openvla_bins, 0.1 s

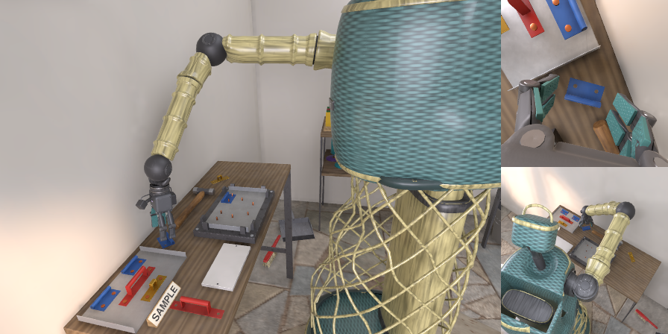R -305 218 1054, -3 94 35, -54 -31 78, 88. Base. Camera 664, -8 -91 -41

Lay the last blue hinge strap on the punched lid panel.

128 129 128 128 128 128 200 128 128 128
